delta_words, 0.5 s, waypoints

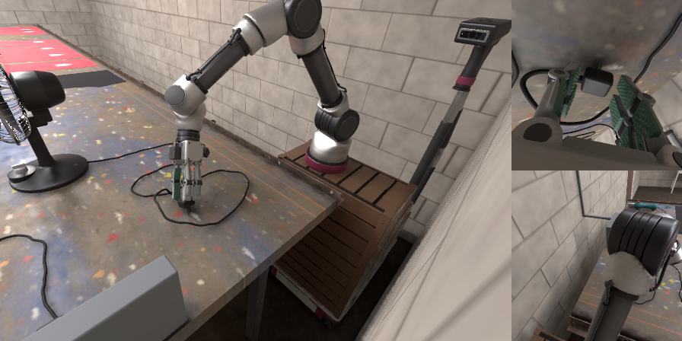R -169 465 538, 1 81 -59, 66 -45 -60, 50. Camera 514, 3 57 82, 100 -6 0

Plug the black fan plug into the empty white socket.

R down 1 near 1 tipaway 0 close 40
